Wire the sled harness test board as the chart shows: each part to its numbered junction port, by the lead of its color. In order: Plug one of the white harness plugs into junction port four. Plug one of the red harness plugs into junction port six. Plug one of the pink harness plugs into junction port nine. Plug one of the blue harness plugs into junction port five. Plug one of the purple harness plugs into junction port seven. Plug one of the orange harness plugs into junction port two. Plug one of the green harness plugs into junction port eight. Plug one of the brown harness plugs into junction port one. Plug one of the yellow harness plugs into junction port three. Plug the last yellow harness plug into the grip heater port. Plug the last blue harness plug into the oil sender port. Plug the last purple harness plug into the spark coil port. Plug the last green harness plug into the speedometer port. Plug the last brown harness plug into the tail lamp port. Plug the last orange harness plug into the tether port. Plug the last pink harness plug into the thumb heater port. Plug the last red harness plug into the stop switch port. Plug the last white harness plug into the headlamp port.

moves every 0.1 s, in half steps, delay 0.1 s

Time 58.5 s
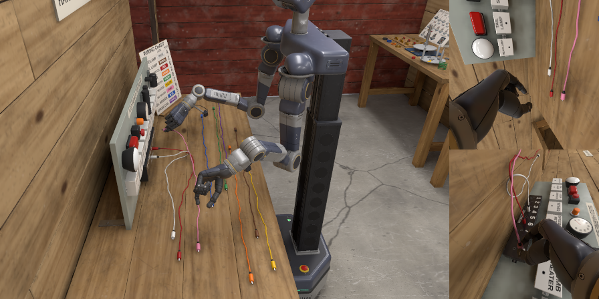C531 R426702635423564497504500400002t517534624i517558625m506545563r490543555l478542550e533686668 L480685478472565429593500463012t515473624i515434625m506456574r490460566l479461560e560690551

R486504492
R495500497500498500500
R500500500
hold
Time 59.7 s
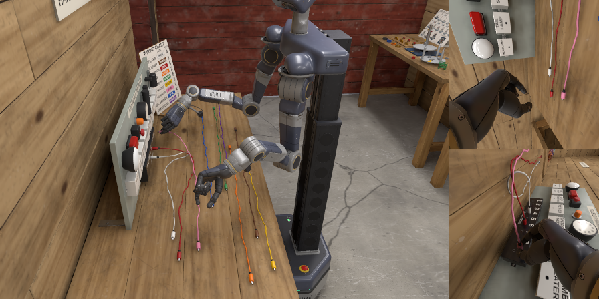C531 R423703633423564494508500400002t517534624i517558625m506545563r490543555l478542550e531685669 L480685478472565429593500463012t515473624i515434625m506456574r490460566l479461560e560690551

hold
R498510499500498500500
R494520498498496499500
R492524497
R492522497500498500500
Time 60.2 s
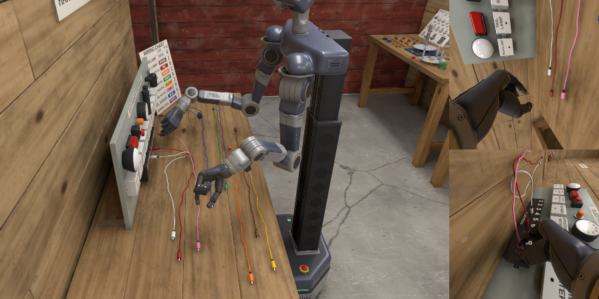C531 R421707633424564493509500400002t517534624i517558625m506545563r490543555l478542550e530685669 L480685478472565429593500463012t515473624i515434625m506456574r490460566l479461560e560690551

R494516498
R493506500
R494500501
R496500502
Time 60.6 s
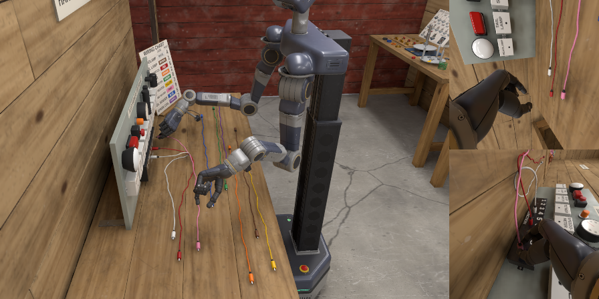C531 R419710632424565492510500400002t517534624i517558625m506545563r490543555l478542550e528684669 L480685478472565429593500463012t515473624i515434625m506456574r490460566l479461560e560690551

R497500500
R497498500
R494498501
R494498501
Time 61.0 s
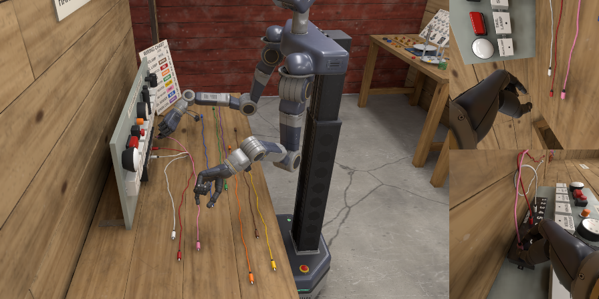C531 R418710632424565492510500400002t518534624i517557625m506545563r490543555l478542550e527684669 L480685478472565429593500463012t515473624i515434625m506456574r490460566l479461560e560690551

R492498501
R490498503
R490498503
R490496503
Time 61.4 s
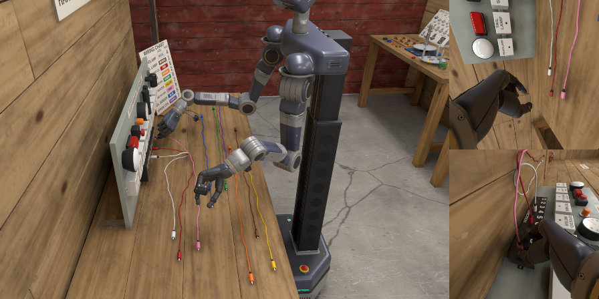C531 R418710632424565492510500401002t518535624i517557625m506545563r490543555l478542550e526683670 L480685478471565429593500463012t515473624i515434625m506456574r490460566l479461560e560690551

hold
hold
hold
R497498500
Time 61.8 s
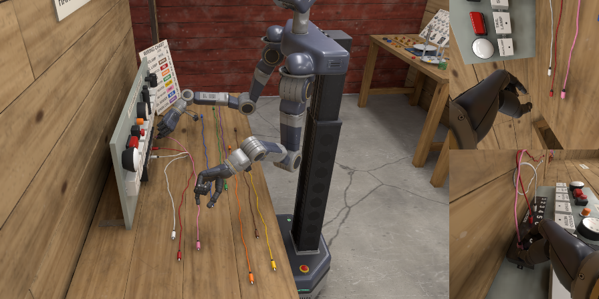C531 R417709632424565492510500401002t519535624i517558625m506545563r490543555l478542550e525683670 L480685478471565429593500463012t515473624i515434625m506456574r490460566l479461560e560690551

R500498500t499511497i501488496
R500498500t500504499i500496499
Rt500499500i500501500
Rt500498500i500502500
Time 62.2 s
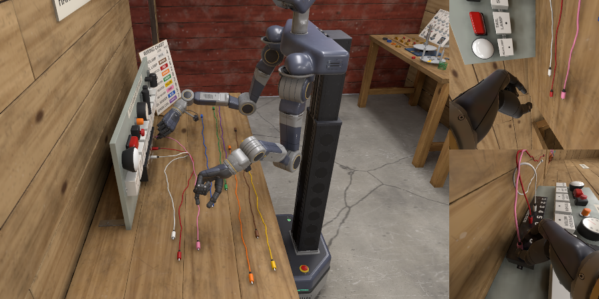C531 R417709632424565492510500400003t519534624i517559626m506545563r490543555l478542550e526684669 L480685478472565429593500463012t515473624i515434625m506456574r490460566l479461560e560690551

Rt500497500i500503500
hold
hold
R504498501t498500500i499502500m500499505r500499502l500499501
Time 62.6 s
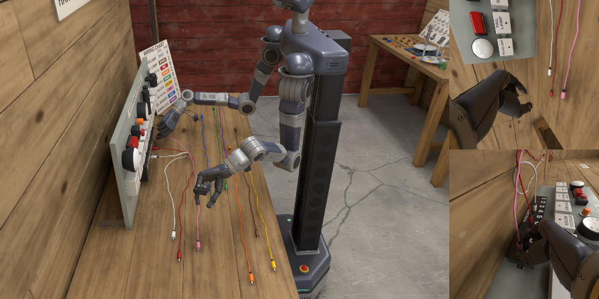C531 R417709632424565492510500400007t519531624i517561626m506545563r490543555l478542550e526683669 L480686478472565429593500463012t515473624i515434625m506456574r490460566l479461560e560690551

Rm500499506r500498506l501498505
Rt497500500m500499504r500498505l500498504
Rt498499500i499501499m500498505r500499507l501498506
Rm500499504r500499505
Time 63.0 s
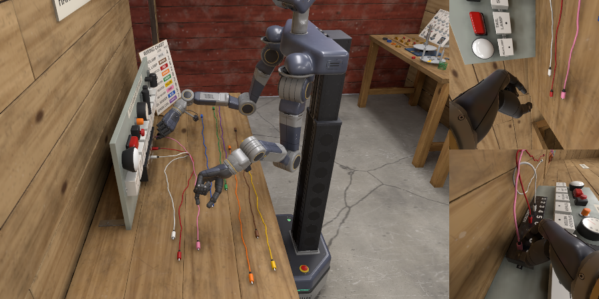C531 R417709632424564492510500400007t516531624i516563626m507544569r490541561l478540555e526684669 L480685478472565429593500463012t515473624i515434625m506456574r490460566l479461560e560690551

Ri499500500m500499504r500499504l501500504
R502500501m500500502r500500502l500500502
R507504500500502500500m500500502r500500501
R512506501500504500500l500500501
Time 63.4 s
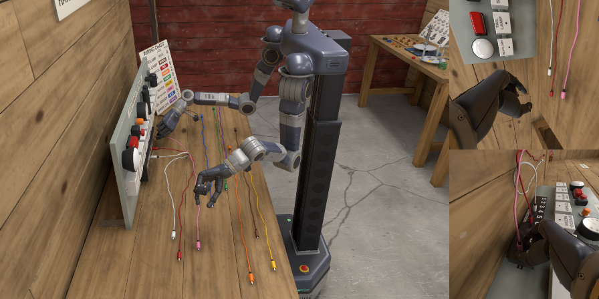C531 R418710632424565493509500400008t516530624i515563626m507543573r490540566l479539559e527684669 L480685478472565429593500463012t515473624i515434625m506456574r490460566l479461560e560690551

R510504502m500501502
hold
hold
Rt499503500i500495500
Rt499504500
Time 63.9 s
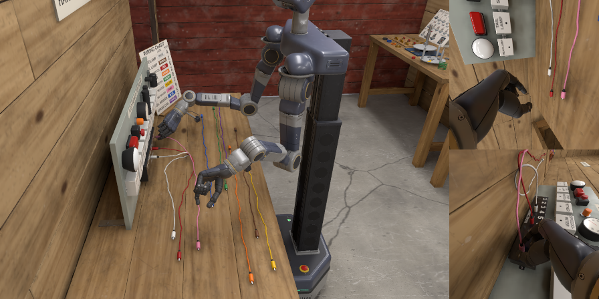C531 R419710632424565494508500400008t516530624i515563626m507544575r490540566l479539560e528684669 L480685478472565429593500463012t515473624i515434625m506456574r490460566l479461560e560690551

Ri501494500
Rt500504500i500499499
Rt501503499i501494498
Rt501513496i502485495m500500497r500500498l500500498
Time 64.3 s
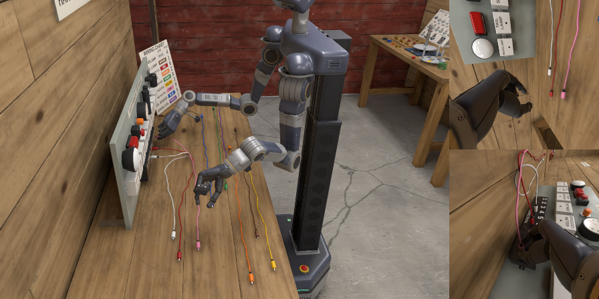C531 R419710632424565494508500400003t515534624i516560625m507544575r490540566l479539560e528684669 L480685478472565429593500463012t515473624i515434625m506456574r490460566l479461560e560690551

Rt502521492i504476491r500500497l501500497
Rt503524490i505475489m500500497
Rt503525490i504475489m500500497r500500497l501501497
R500500503m500500497r500500497
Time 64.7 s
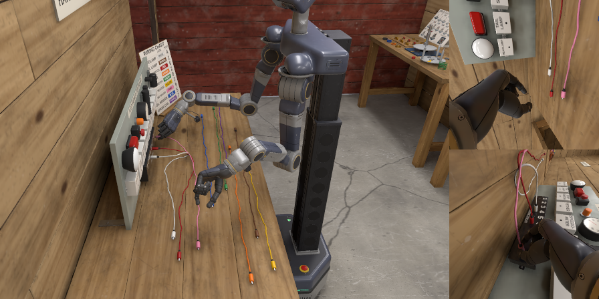C531 R419710632424565494508500400001t515534624i516557625m507544571r490540563l479539556e528684669 L480685478472565429593500463012t515473624i515434625m506456574r490460566l479461560e560690551

R497500505m500500497l500500498
R494498505m500500497r500500497l500500498
R489496505500502503500
R489496505i504475488m500500497r500501497l500501498
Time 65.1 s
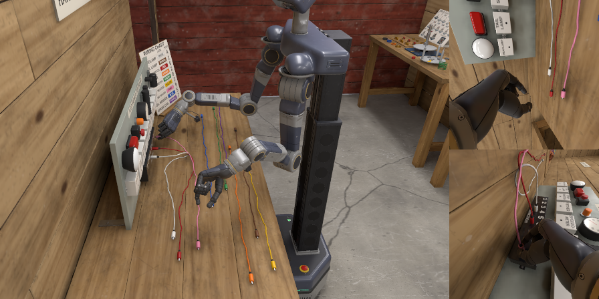C531 R418710632424565494508500400001t515535624i517557626m507544567r490540559l479540554e527684669 L480685478471565429593500463012t515473624i515434625m506456574r490460566l479461560e560690551

R491498506
Rm500500497l500501498
R491498506r499501499
Rt504528488i505472486m500501498l500501499
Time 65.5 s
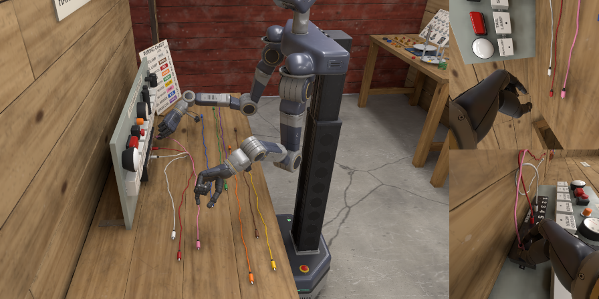C531 R418711633424564494508500400001t515535624i517557626m507544564r490541557l478541552e527684669 L480685478471565429593500463012t515473624i515434625m506456574r490460566l479461560e560690551

R490496508t504532485i506468483
R487494508t504533484i506467482r500501499
R484494508
R481494509r500501499
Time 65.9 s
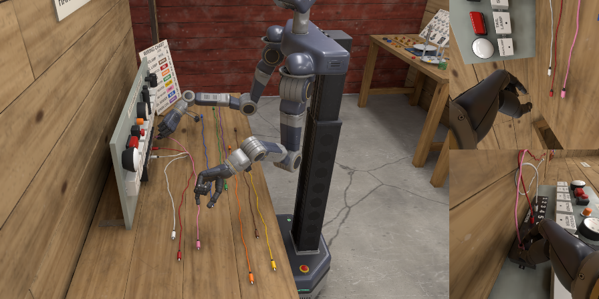C531 R418710633424565494509500400001t516535624i516557626m507545563r490542556l478542551e527684669 L481685478471565429593500463012t515473624i515434625m506456574r490460566l479461560e560690551

R478494511
R478496511
R480496511
R479496512
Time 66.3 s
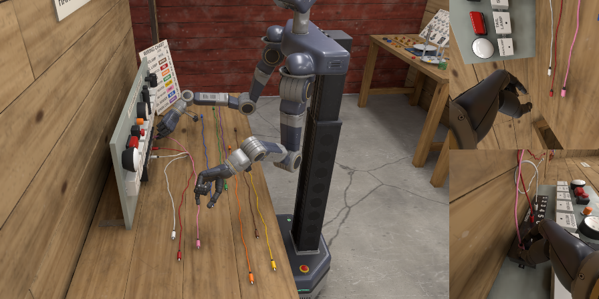C531 R417710633424565493509500400000t516536624i517557626m507545563r490543556l478542551e525683669 L481685478471565429593500463012t515473624i515434625m506456574r490460566l479461560e560690551

hold
hold
R491498506
R500498503t502524489i504473487
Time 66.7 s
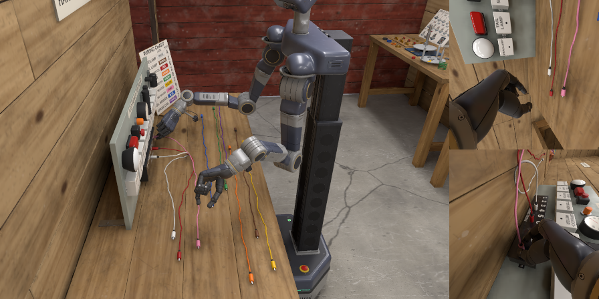C531 R417710633424565494509500400001t516536624i517557626m507545563r490543556l478542551e526683669 L481685478471565429593500463012t515473624i515434625m506456574r490460566l479461560e560690551

R502500501t501509497i501491497
Rt501500500i500501500
R500498503500500500500t501499500i500503500
Rt501497500i500503500
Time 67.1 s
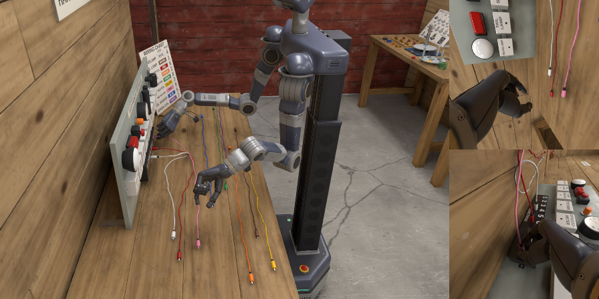C531 R417710633424564494508500400004t516534624i517560626m507545563r490543556l478542551e527684669 L480685478472565429593500463012t515473624i515434625m506456574r490460566l479461560e560690551

Rt500496500i499503500
Rt500495500i499504499m500498503r500500503l501498502
Rt499498500m500498505r500499504l500499503
Ri499502500m500499508r500498507l501498506
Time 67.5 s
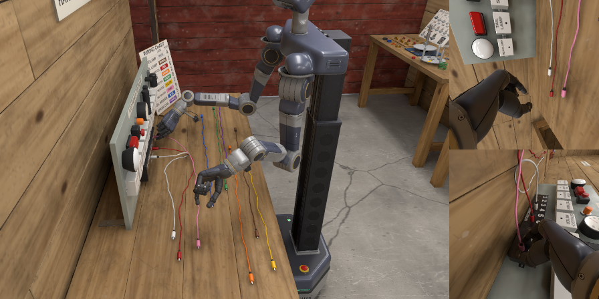C531 R417710633424564494508500400009t516529624i516564625m507543566r490542558l478540553e526684669 L480685478472565429593500463012t515473624i515434625m506456574r490460566l479461560e560690551

Rr500499504
R503496500m499500504r500501503l500500503
R509480501m499500502r500500502l500500502
R516464502t500499501i500500499m500500502r500500502l500500502
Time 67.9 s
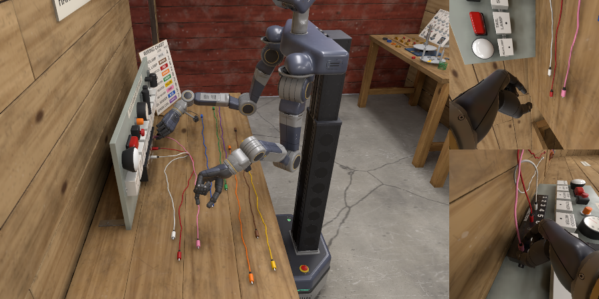C531 R418708633424564494508500400009t515530624i515565626m506543572r490542563l478540558e527684669 L480686478472565429593500463012t515473624i515434625m506456574r490460566l479461560e560690551

R516470502
R509484501m500501502r500499501
Rr500499501
Ri500500501
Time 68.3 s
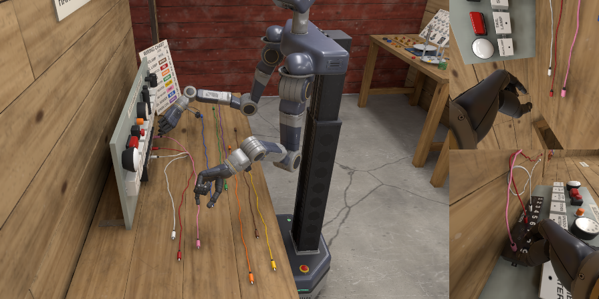C531 R419704633424564494508500400011t515529625i515565625m506544574r490540565l478539559e528684669 L480685478472565429593500463012t515473624i515434625m506456574r490460566l479461560e560690551

Rr500500501
hold
hold
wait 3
R528478502500510500500t500499500i500501500 L503504520500496500500
